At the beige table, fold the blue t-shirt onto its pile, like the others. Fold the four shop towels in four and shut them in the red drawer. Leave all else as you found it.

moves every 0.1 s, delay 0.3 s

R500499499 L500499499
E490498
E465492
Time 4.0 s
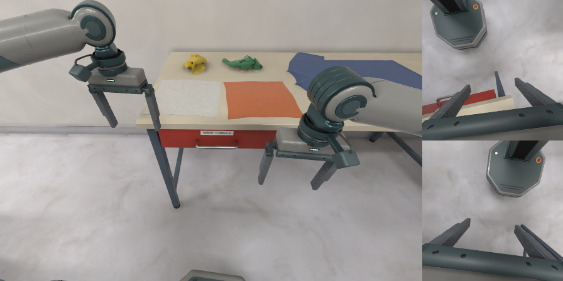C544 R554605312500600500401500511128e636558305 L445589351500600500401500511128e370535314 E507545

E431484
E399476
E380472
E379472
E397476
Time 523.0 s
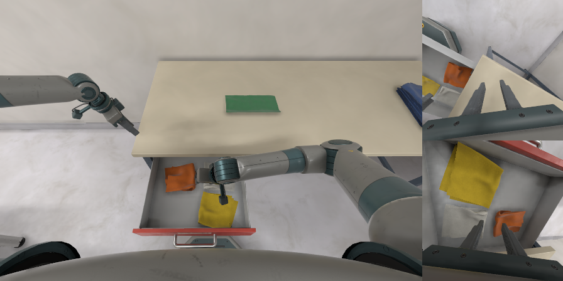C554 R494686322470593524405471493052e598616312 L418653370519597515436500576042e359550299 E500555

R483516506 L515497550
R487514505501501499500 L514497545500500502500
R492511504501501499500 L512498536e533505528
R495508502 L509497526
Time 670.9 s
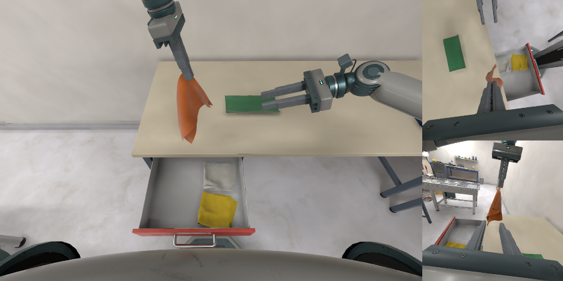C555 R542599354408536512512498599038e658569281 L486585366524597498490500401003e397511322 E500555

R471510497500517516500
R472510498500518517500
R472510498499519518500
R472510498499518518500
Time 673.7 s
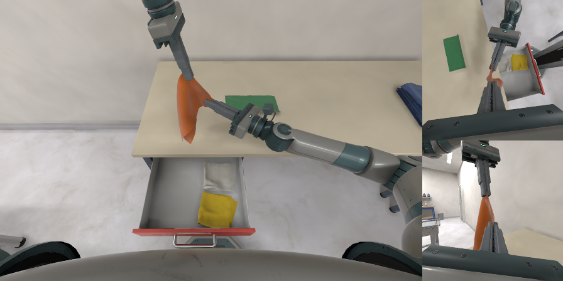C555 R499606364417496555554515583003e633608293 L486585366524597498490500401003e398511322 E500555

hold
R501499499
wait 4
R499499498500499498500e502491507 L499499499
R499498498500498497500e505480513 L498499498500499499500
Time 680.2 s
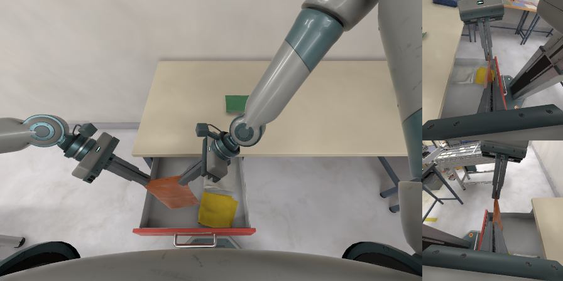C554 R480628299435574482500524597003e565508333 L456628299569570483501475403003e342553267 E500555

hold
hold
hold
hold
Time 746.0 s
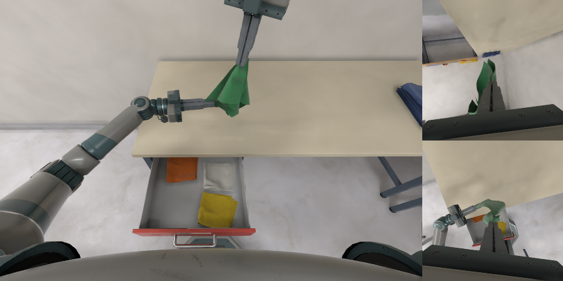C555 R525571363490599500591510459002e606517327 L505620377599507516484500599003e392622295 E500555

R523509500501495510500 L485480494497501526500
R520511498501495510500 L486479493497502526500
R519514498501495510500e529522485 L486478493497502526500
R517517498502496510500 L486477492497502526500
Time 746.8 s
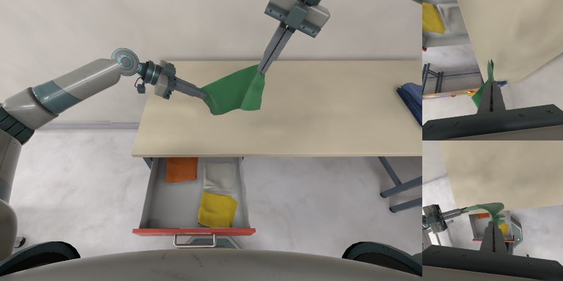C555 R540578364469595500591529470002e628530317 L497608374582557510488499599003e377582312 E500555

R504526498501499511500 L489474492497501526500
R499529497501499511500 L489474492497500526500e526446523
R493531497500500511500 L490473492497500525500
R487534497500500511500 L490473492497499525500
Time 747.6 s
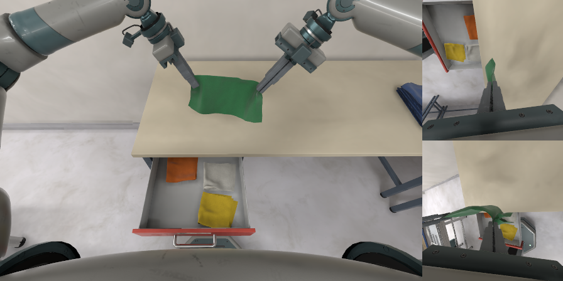C555 R541595363449586499583549474002e640547309 L490593369542591504489500599003e387550325 E500555

R470536497500500509500 L494476494498498521500
R475529498500500507500 L495481495498499516500
R480522498500500505500 L496486496499499512500
hold
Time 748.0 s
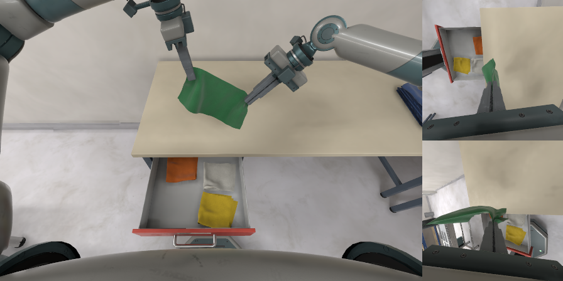C555 R533607362440580499577558474002e640556309 L488585367517599502487500599003e399535330 E500555

L498495498500500504500
hold
R498500499
hold
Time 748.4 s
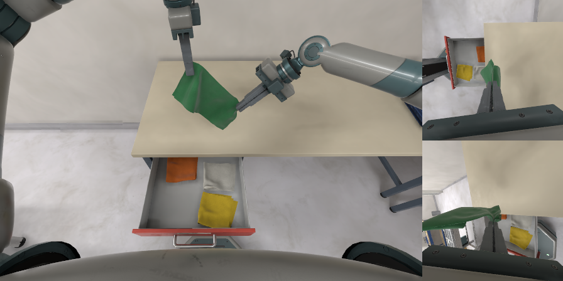C555 R527614362436577499574562474002e638563310 L487581367504600501486500599003e407528332 E500555

hold
hold
hold
R498499498 L499499498
hold
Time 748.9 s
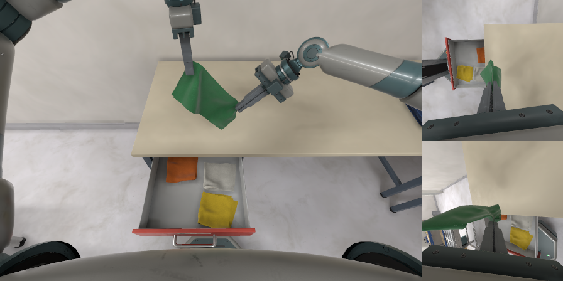C555 R527615362436577499574562474002e638563311 L487581367503600501486500599003e408527332 E500555

L498499498
R498498499
hold
hold
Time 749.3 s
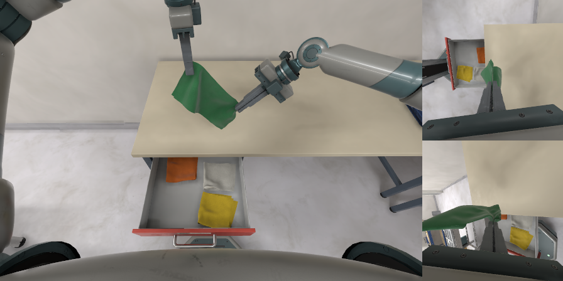C555 R526615362436577499574562474002e637563311 L487581367503600501486500599003e408527332 E500555

R499499499
hold
R499499499500500500524
hold
hold
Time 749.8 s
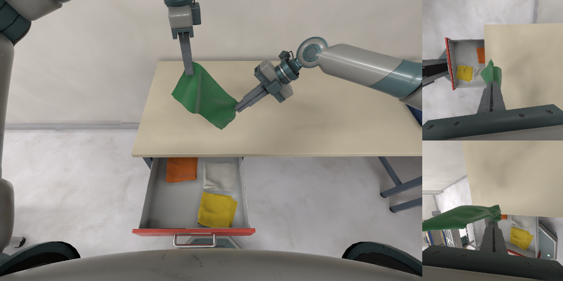C555 R526615362436577499574562474002e637563311 L486581367503600501486500599003e407528332 E500555

hold
R501499498500501500500 L499499499500498500500
R503498498499502501500 L499499499500496501500
R508496498498503502500 L500498499499493503500
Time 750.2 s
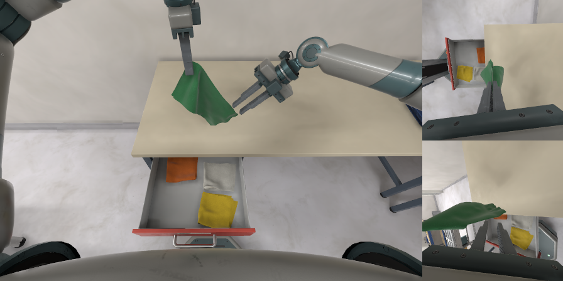C555 R526615362436576499574562474026e637563311 L486581367503600501486500599003e407528332 E500555

R512493498496505503500 L500498499499489504500
R517491497494506504503 L500498499498485506500
R522489497493508505500e515497484 L499498499497481507500e519490504
R524488496492509505500 L499498499497478508500
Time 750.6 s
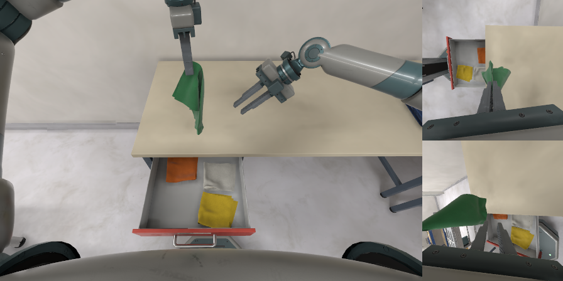C555 R528614362435576500573563472026e638563310 L487581367502600500482500598003e408527332 E500555

R524488496491510505500 L499498499497476509500
R522488496491510505503 L499498498497475508500e522489503
R520489497491510505500 L499499498497475508500e522484501
R518490497491509505500 L499499499497475506500e518483499
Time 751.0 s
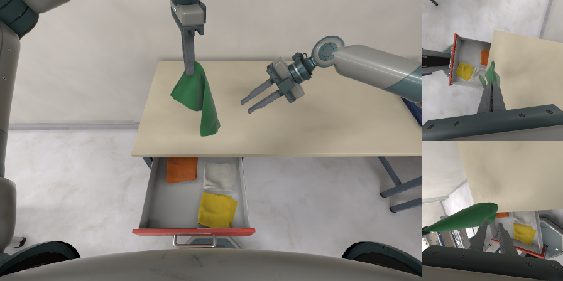C555 R534611362431572500567563461029e643563305 L487581367495600497463501593003e413525333 E500555

R515491497491509505500 L499498499497475505500
R512493497491508505500 L499499499497474503500
R509494497491508504500 L498499499498474502500
R507494497490508504503 L498500499498474501500
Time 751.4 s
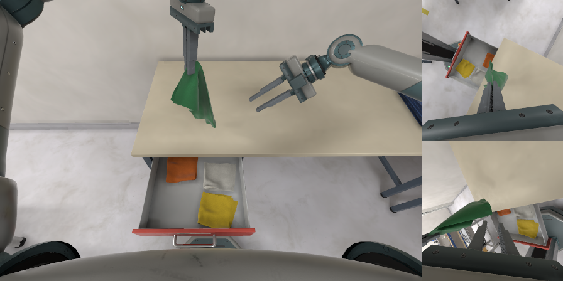C555 R540608361427569500559562449032e648562299 L487580367488599491440500580003e418520334 E500555

R507494497490508503500 L498500499498474501500
R507495497490509503500 L499500498498474501500
R506495497491508503500 L499500498498474501500e500500500
R506495497491508504500 L499500497498474500500
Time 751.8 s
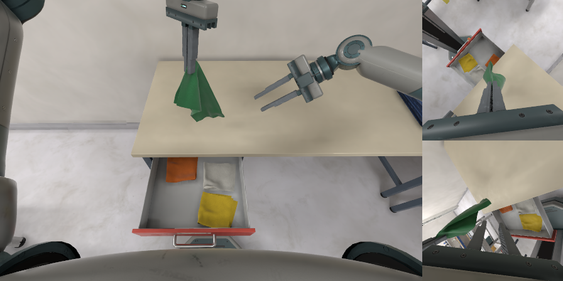C555 R544606360424565500551559438035e650562296 L486580367489598485420500560003e420518333 E500555

R505495497491508503500 L499500498498474500500
R505496497490508503500 L498501498498474500500
R504496498490507503500 L498501498499474500500
R504497498490507503500 L499501498499473500500
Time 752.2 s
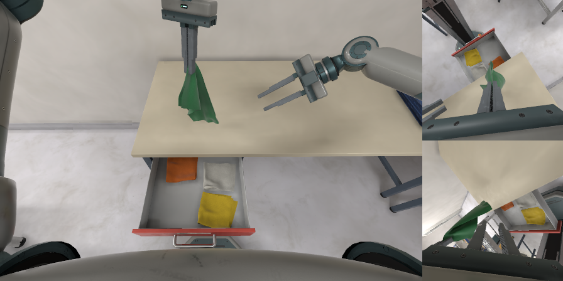C555 R546605360422563500543554428035e652562293 L486581367493598480407501536003e420518333 E500555

R503496498491507503500 L499501498499473500500e494498498
R503497498491507503500 L499500498499473500500
R502497498491507503500 L499500497499474500500
R502497498491507503503 L499500498499474500500
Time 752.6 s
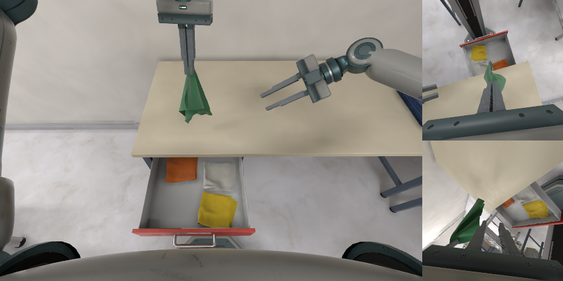C555 R548604360420560500535547419035e653563292 L486581366499597478400501509003e417518333 E500555

R501497498491507503500e500498500 L499501498499474500500
R500497499490506503500 L499501498499474500500
R499497499490506504500 L499501498499473500500
R498497499491506504500 L498501498499473499500
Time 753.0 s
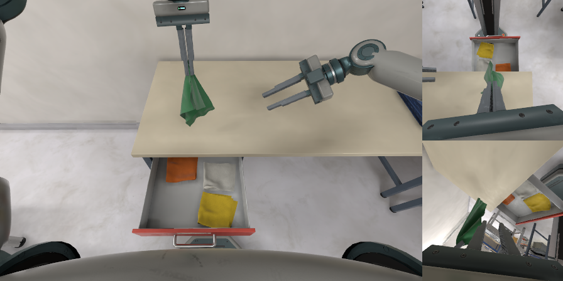C555 R549604359418558501528540413035e654563290 L486582366505597477402500481003e414517332 E500555

R497497498491506504500 L498501498499473499500
R496497498491505504500 L499501498499474499500
R495497498491505504500 L499501498499474499500e490496495
R494498499491505504500 L499501498499474499500
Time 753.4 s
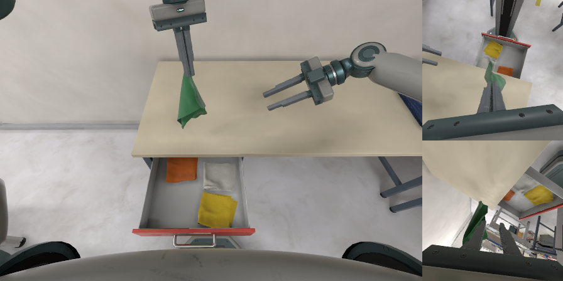C555 R549604359416554500520532407038e654563289 L486583366511597478411500455003e410517330 E500555

R493498499491505504500 L499501499499474499500
R492498499491505504500 L499500498500474499500
R492498499491505504500 L499500498500474499500
R491497499491505504500 L499501498500474499500
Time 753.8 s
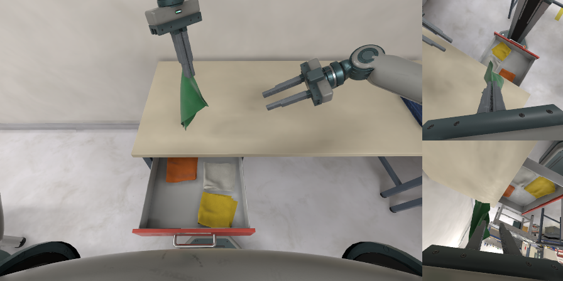C555 R548603359414551500514523404038e654563289 L487583366517597481427500432003e406516328 E500555

R490498499492505504500 L498501498499473499500
R489498499492505504500 L499501499499473499500e491491492
R489498499491505504500 L499501499500474499500
R489498499492504504500 L499501499500475499500
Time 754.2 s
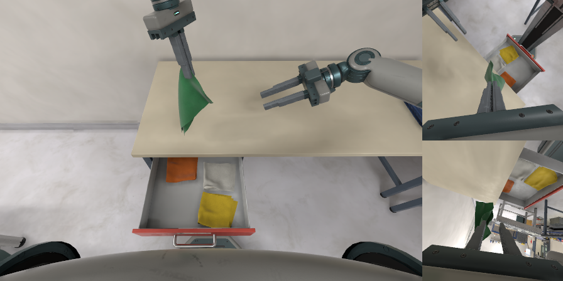C555 R546603359412547500508514401038e654564290 L487584366522596486448500414003e402514326 E500555

R490499499492504504500 L499501498500477499500
R490499499494503503500e496501506 L498501498500481499500
R492499499495503502500 L499500498500485499500
R494499499 L499500499500490500500
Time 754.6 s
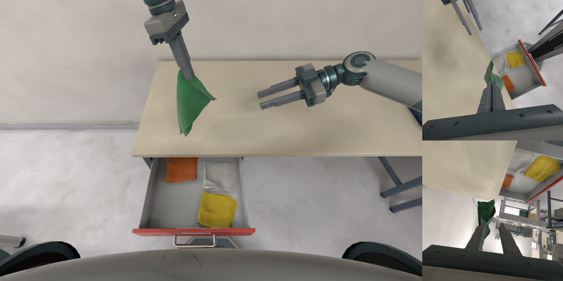C555 R543602359410543500503506400038e653566290 L487584366526596493473500404003e399511323 E500555

hold
hold
R498499499500500501500
hold
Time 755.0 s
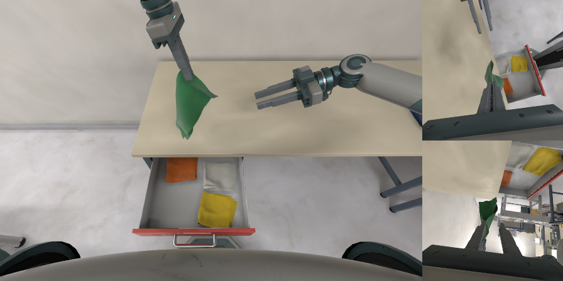C555 R541602359409541500500501400038e653566291 L487585366528596497489500401003e397509321 E500555

hold
hold
hold
hold
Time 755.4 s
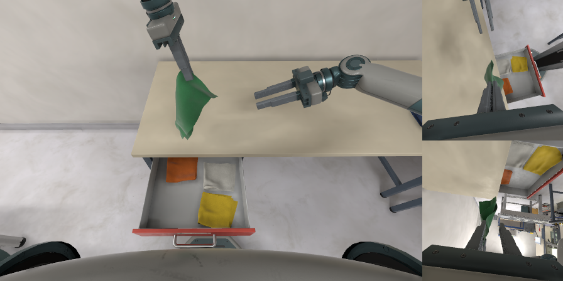C555 R540602359409540500500500400038e653566291 L487585366527596497490500400003e397509321 E500555

hold
hold
hold
hold
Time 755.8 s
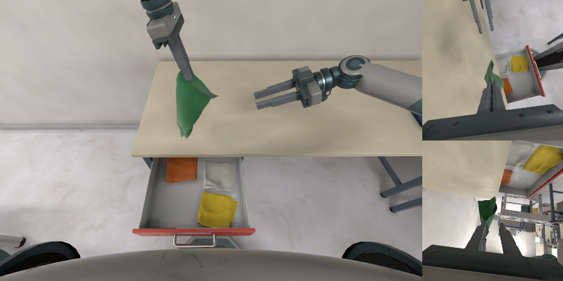C555 R540602360408540500500500400038e653566291 L487585366527596497490500400003e397509321 E500555

hold
hold
hold
hold
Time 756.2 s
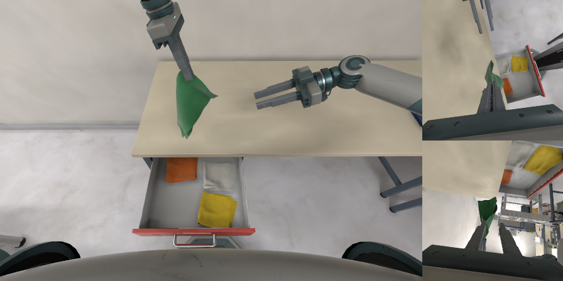C555 R540602360408540500500500400038e653566291 L487585366527596497490500400003e397509321 E500555

hold
hold
hold
hold
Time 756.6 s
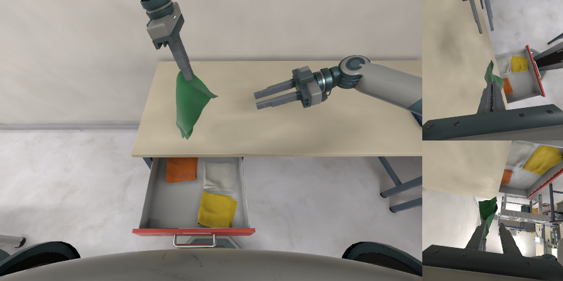C555 R540602360408540500500500400038e653566291 L487585366527596497490500400003e397509321 E500555

R496498499500500501500
R491497500500501503500
R484495501500502507500
R476495502500502510497
R469495503500503513500e487535507
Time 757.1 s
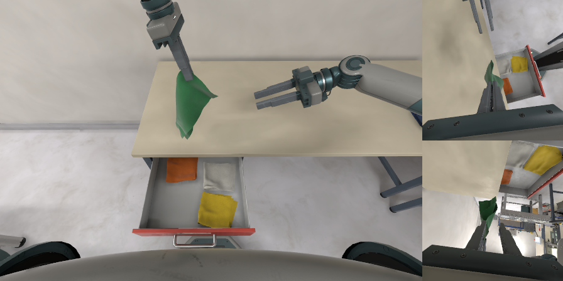C555 R540602360408540500500500400038e653566291 L487585366527596497490500400003e397509321 E500555

R463495504501504515500e483548506
R459496505501505517500e479558504
R458497505501505517500e475562502
R458498504501505516500e472560503
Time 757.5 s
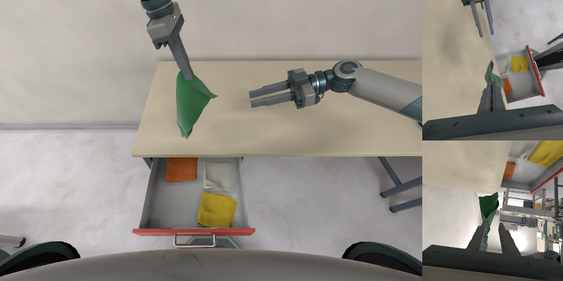C555 R534601360405532502498500400035e651571293 L487585366527596497490500400003e397509321 E500555

R458499504501505514500e470556503
R457500503501504510500 L499499498
R458500504501503506497
R461500503500501503497
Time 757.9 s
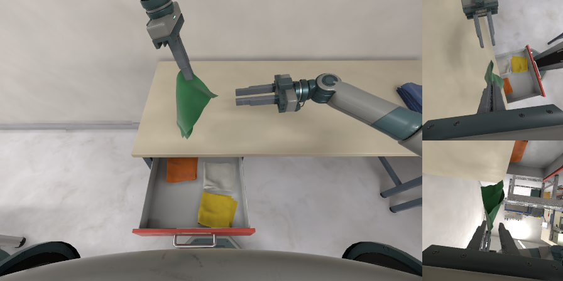C555 R522601362401516506493500400035e644588294 L487585366527596497490500400003e397509321 E500555

R465501503
R472501502500500500500
R480500501
R488500500
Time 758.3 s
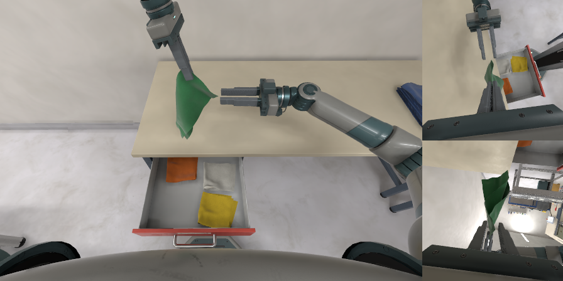C555 R509601364401507510490500400032e636599297 L487585366527596497490500400003e397509321 E500555

R494500499
hold
R499499499500500500468
hold
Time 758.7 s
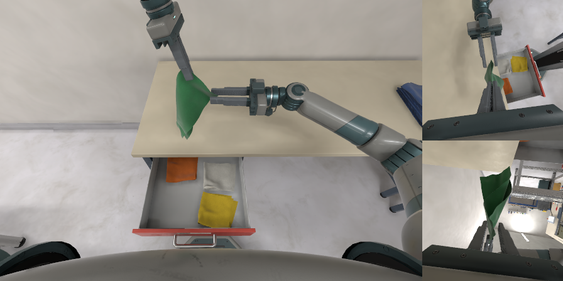C555 R502601364401507510490500400032e632600300 L487585366527596497490500400003e397509321 E500555

L499499499
R499499498
hold
hold
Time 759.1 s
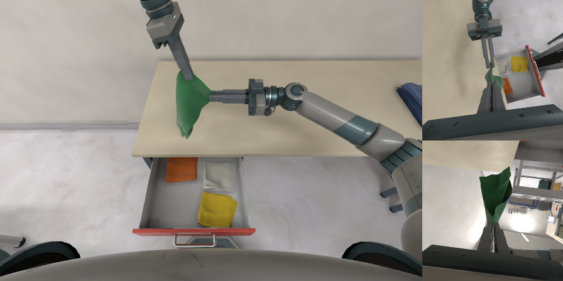C555 R502601364401507510490500400003e632600301 L487585366527596497490500400003e397509321 E500555

hold
hold
hold
hold
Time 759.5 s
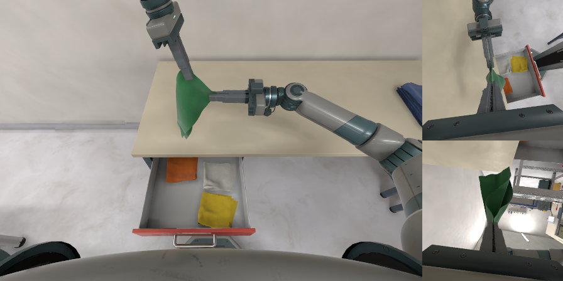C555 R502601364401507509490500400003e632600301 L487585366527596497490500400003e397509321 E500555

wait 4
R499498498500500498500 L498499497500499498500
R498497496500500496500 L496499495500499497500
R497494493500499492500 L493500492500499494500
R495493490499499489500e508460517 L489501489500498491500
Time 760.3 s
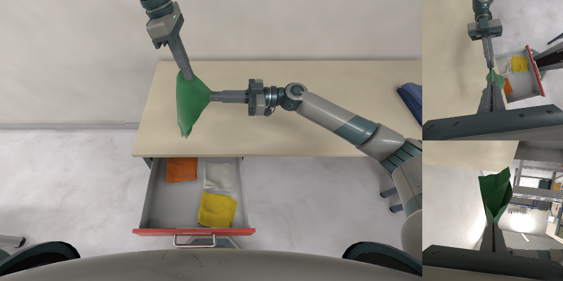C555 R502601364401507509490500400003e632600301 L487585366527596497490500400003e397509321 E500555

R492491486499498485500 L486502484500498488500
R490491482499498482500 L482503481499497486500
R489492479499497480500 L480504478499497485500
R489493477498497479500 L478505475498497485500
